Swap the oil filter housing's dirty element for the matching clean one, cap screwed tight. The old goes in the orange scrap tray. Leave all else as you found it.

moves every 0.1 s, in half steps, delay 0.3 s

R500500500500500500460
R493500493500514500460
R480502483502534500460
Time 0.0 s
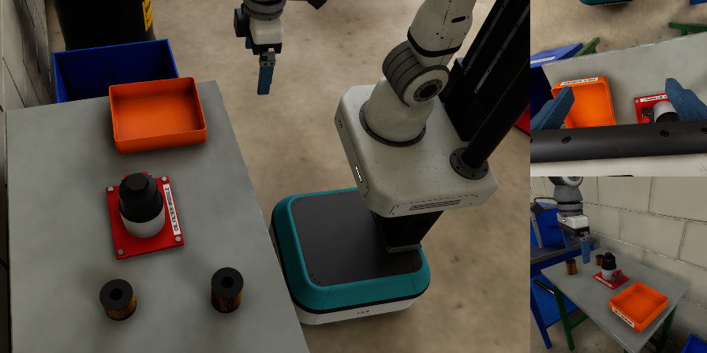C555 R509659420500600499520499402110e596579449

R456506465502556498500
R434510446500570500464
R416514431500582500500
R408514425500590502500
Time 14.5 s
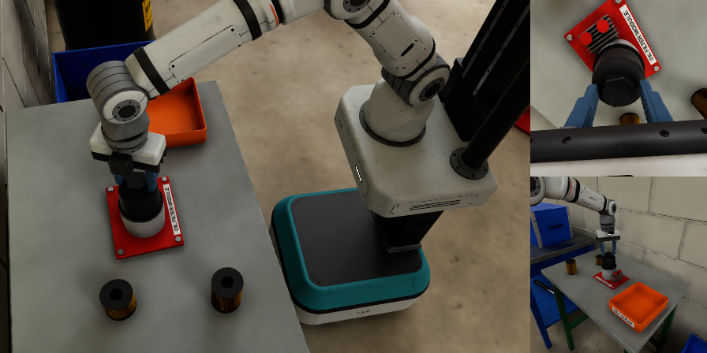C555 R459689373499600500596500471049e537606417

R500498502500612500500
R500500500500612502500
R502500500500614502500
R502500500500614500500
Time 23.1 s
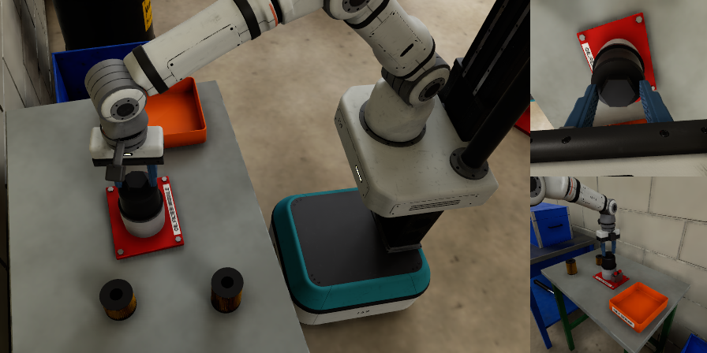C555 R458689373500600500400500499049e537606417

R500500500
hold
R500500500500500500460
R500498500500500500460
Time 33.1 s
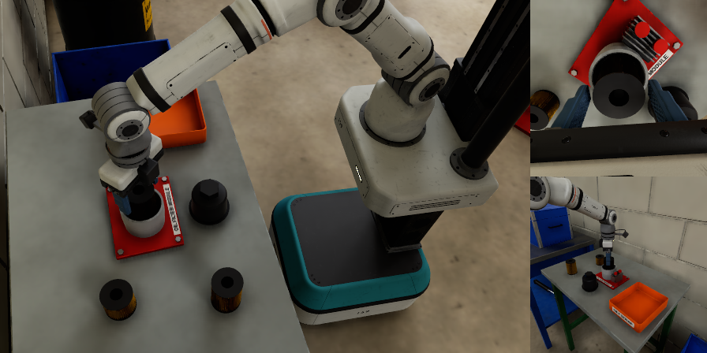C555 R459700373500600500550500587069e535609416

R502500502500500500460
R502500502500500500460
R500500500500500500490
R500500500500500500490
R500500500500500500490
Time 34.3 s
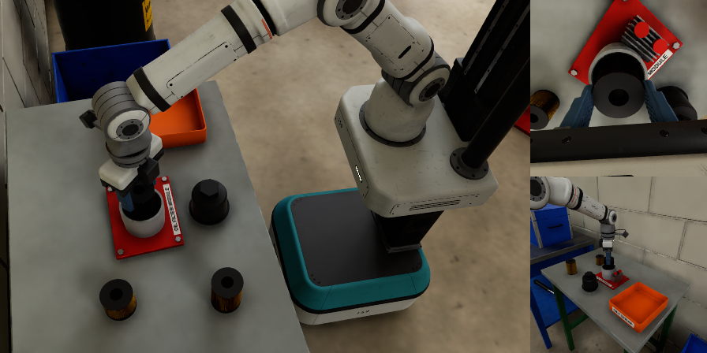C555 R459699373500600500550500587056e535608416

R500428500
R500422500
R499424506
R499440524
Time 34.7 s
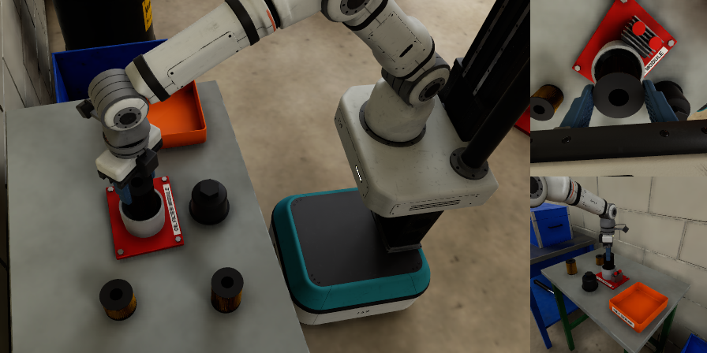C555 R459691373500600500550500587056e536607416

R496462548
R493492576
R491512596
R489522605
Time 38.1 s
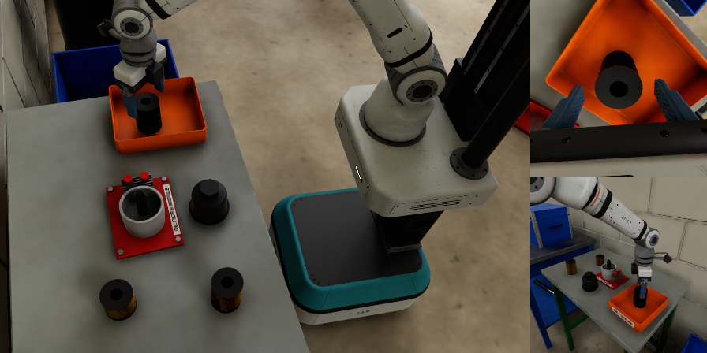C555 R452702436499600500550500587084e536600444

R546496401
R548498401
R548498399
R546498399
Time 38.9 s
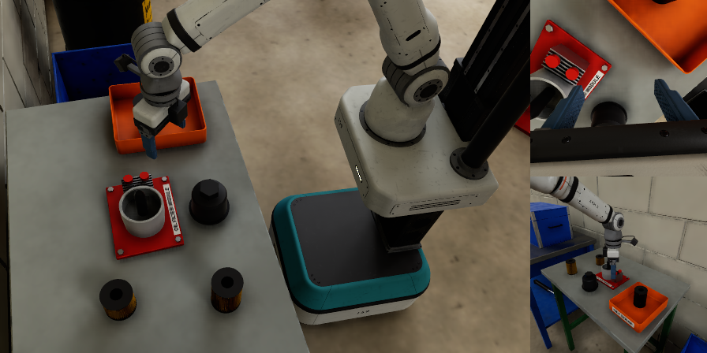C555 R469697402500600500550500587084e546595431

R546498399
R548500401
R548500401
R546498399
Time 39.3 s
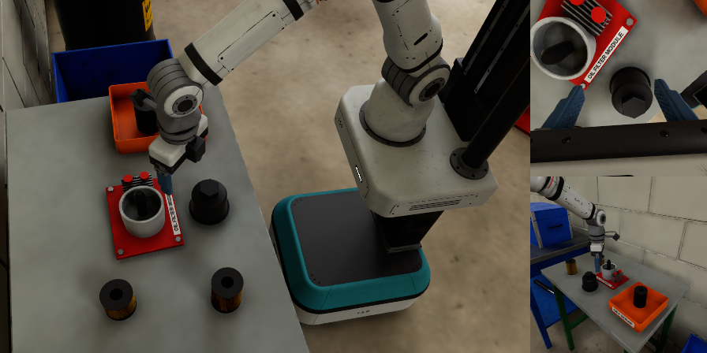C555 R478696382500600500550500586084e550595423

R546498399
R546498399
R548500401
R543502407
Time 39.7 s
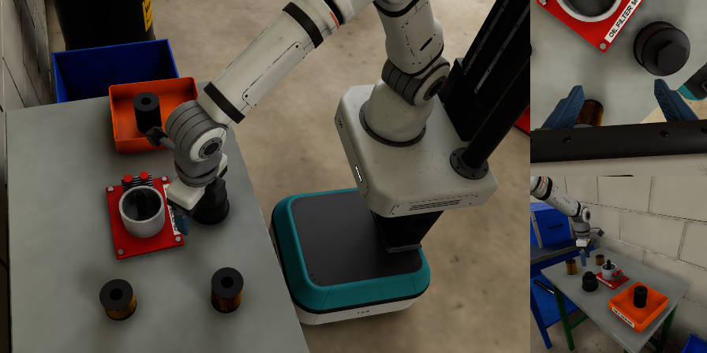C555 R488696361500600500550500586084e553597414

R538508418
R525520445
R513530471
R505522493
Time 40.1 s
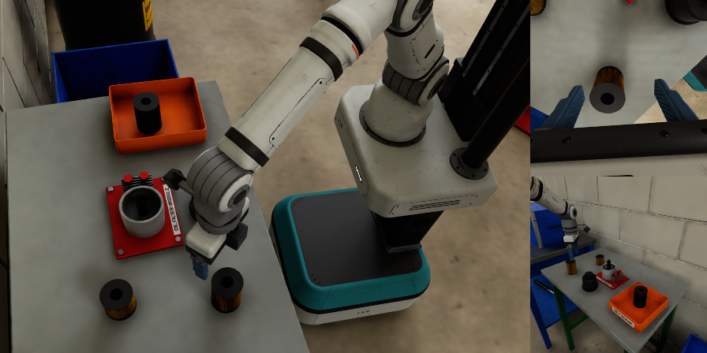C555 R499696339500600500550500587084e556602402

hold
R500500500
hold
R500502500
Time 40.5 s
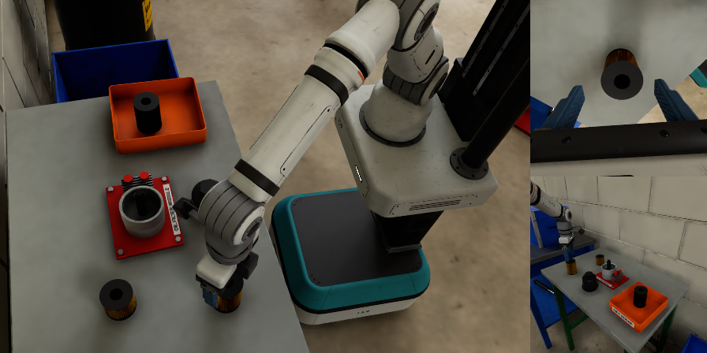C555 R502701334500600500550500587084e555604399

R502510502
R503522504500500502486
R503536504
R502540502
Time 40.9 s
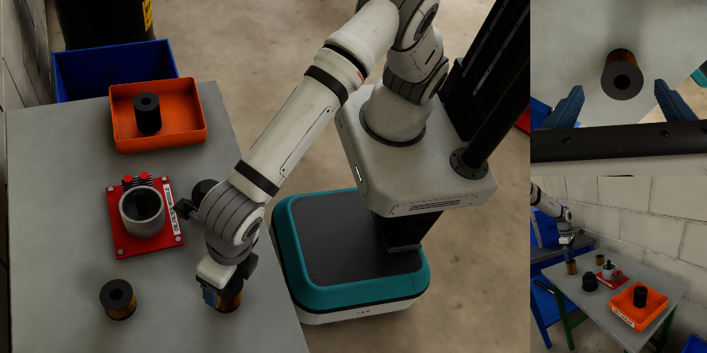C555 R502701333500600500550500587084e555604399

R502536502
R500526502
hold
R500504500
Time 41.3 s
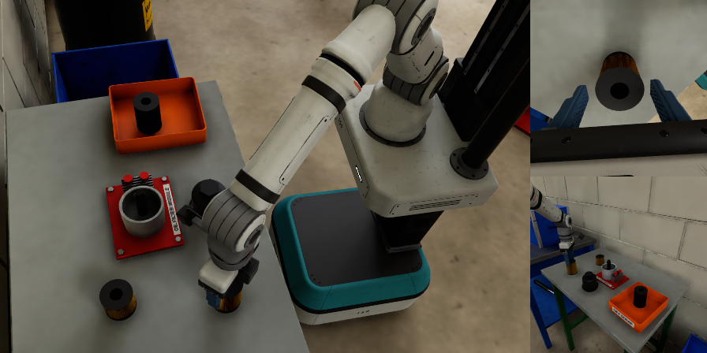C555 R502708334500600500550501587070e554605398

hold
R500500500500500500460
R500498500500500500460
R500498500500500500460
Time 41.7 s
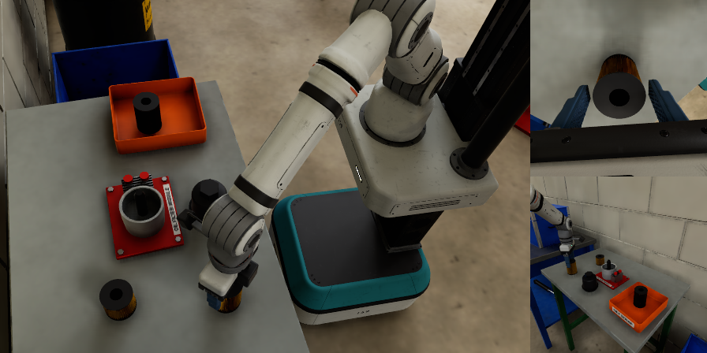C555 R502711334499600500550501587070e554606397

R500500500500500500460
R500500500500500500490
R500500500500500500490
R500500500500500500490
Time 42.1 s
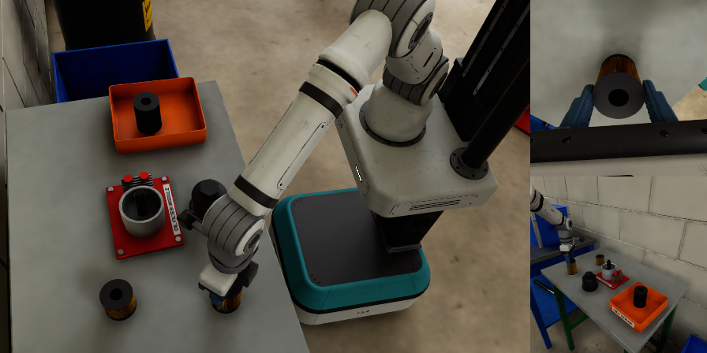C555 R502711334500600500550500587056e554606397

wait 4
R500480500
R498458502
R489426511
R477410523
R457410541
R439426555
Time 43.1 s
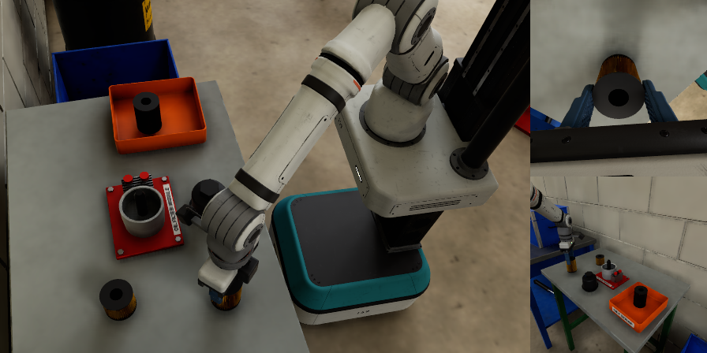C555 R502705335499600500550501587056e554605398

R425446568
R421458573
R419464575
R419464575
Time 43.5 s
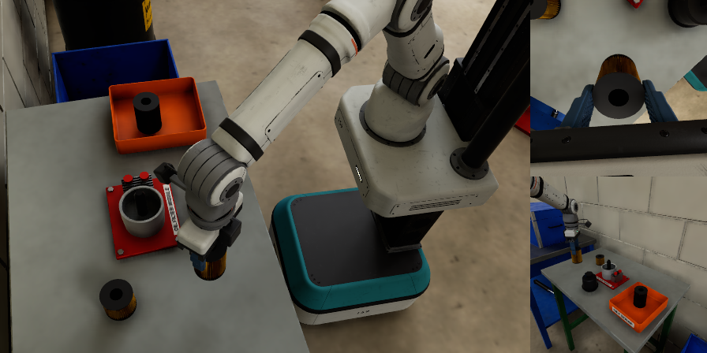C555 R492689343500600499550501587056e555600405

R419464573
R419464573502502500500
R425470568
R434480561
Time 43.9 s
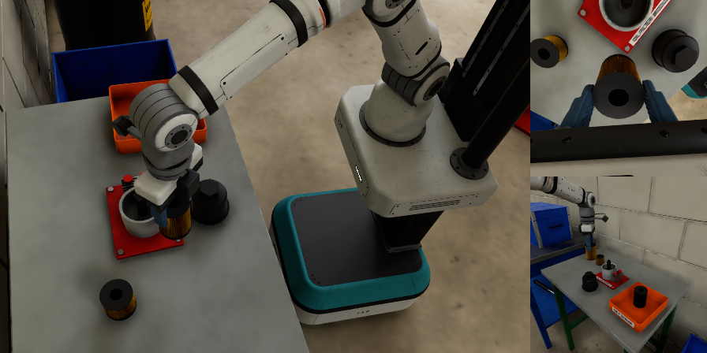C555 R475681358500600499550501587056e549600412

R455502541500500500500
R477520521
R491520507
R500508502
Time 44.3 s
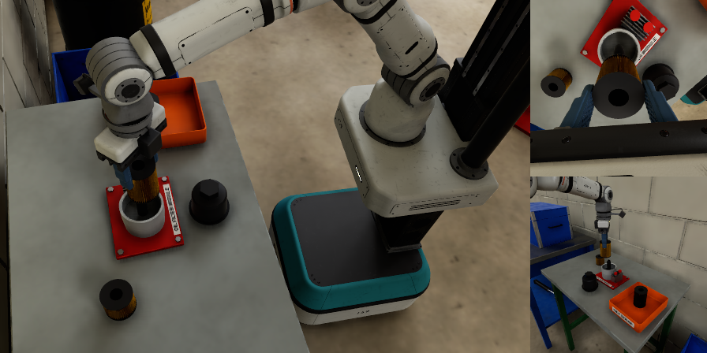C555 R461676372500600500551500586056e541603417

hold
hold
R500510498
R500522500
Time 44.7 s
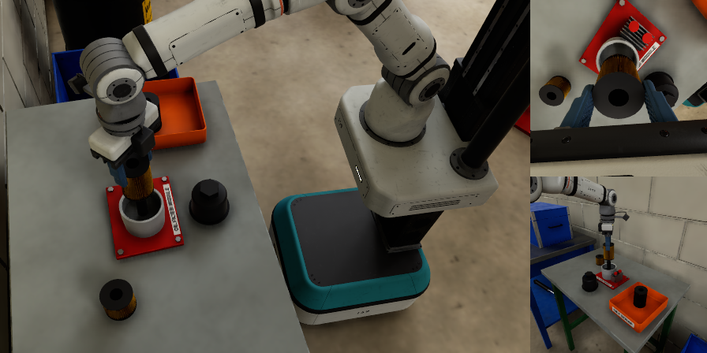C555 R459679373500600500551500586056e539604418

R500532500
R500536500
R500546500
R500558500
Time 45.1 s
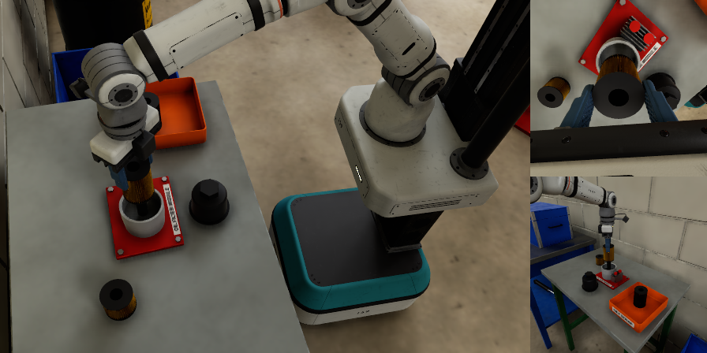C555 R459682373500600500551500586056e539605418

R500560500
R500554500
R500540500
R500528500
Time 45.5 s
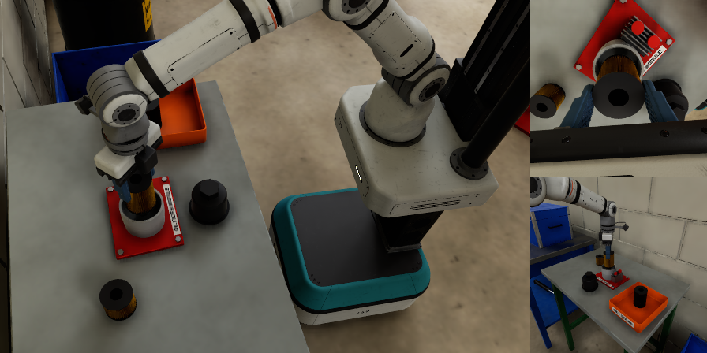C555 R459692373500600500551500586056e537607417

R500514500
hold
R500504500
hold
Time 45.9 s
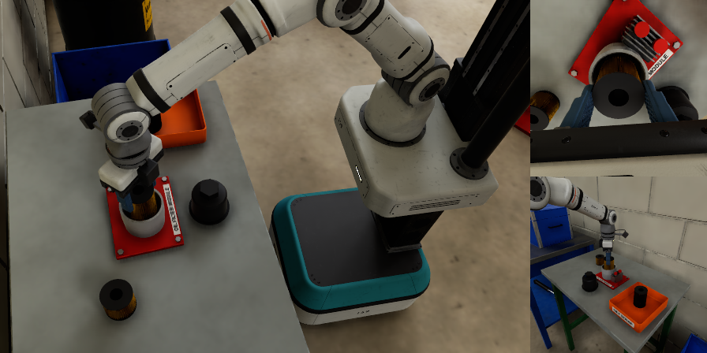C555 R459700373500600500551500586056e535609415

R500504500500500500518
hold
hold
hold
R500500500
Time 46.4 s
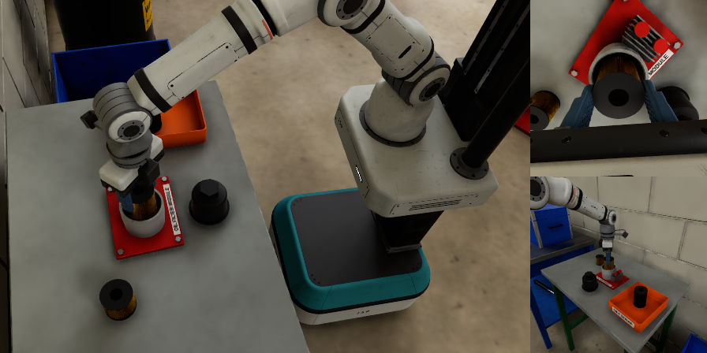C555 R459700373499600500551501586056e535608416

hold
hold
hold
R500480500
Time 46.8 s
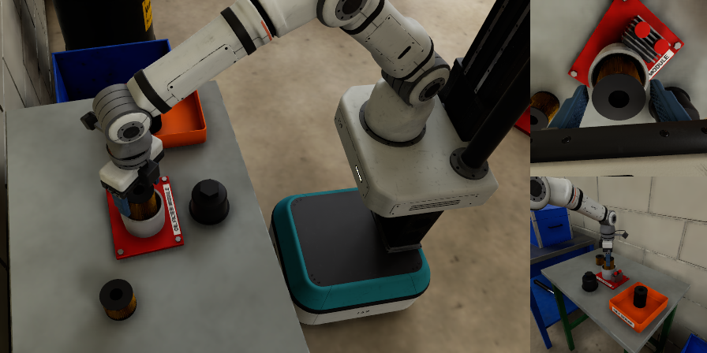C555 R459701373500600500551500586074e535609415

R502460500
R512440503
R527436507
R556452517
R584476524
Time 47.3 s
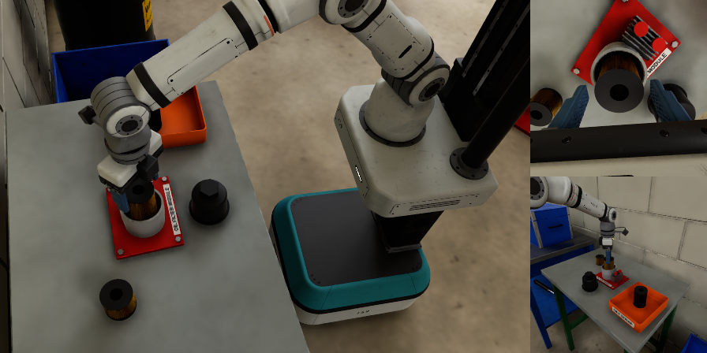C555 R459695373499600500551500586074e536608416

R603494528
R605502529
R593524527
R574546523
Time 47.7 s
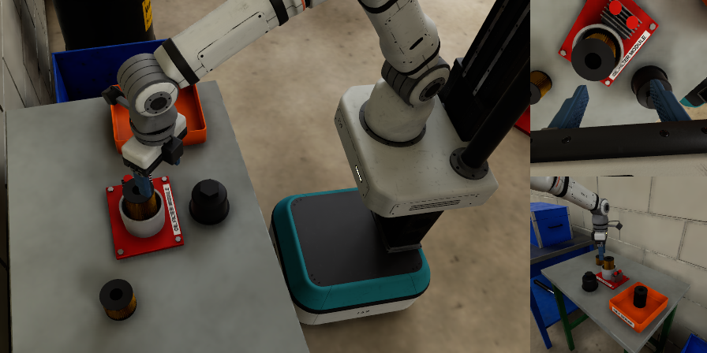C555 R471687377499600500551501586074e546599420

R545554513500498498500
R519546506
R506526501
R502510500
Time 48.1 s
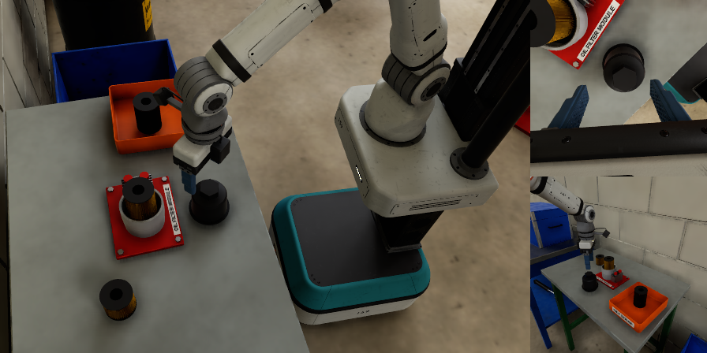C555 R490695382499600500550501586074e558590425

hold
hold
R500518500500506500476
R500534500500512500500
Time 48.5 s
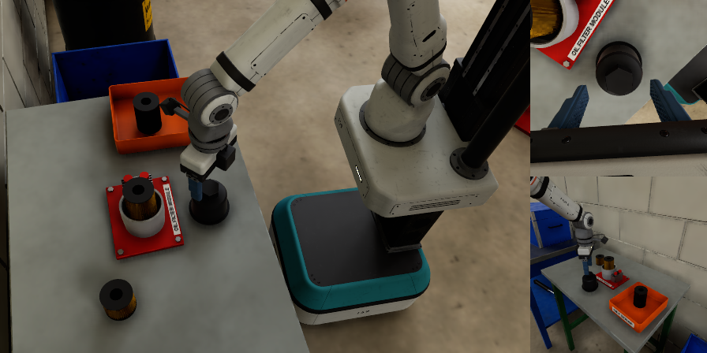C555 R490698382500600500550500587074e558591425

R500540500
R500530500500504500500
R502518500
hold
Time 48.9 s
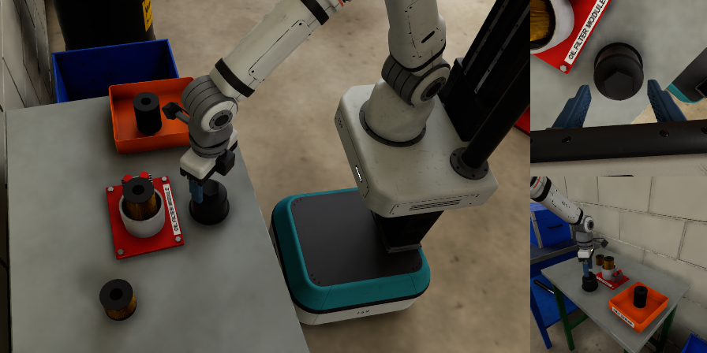C555 R490704382500600500555500584059e555592423

hold
R500500500500500500460
R500500500500500500460
R500500500500500500460
R500498500500500500460
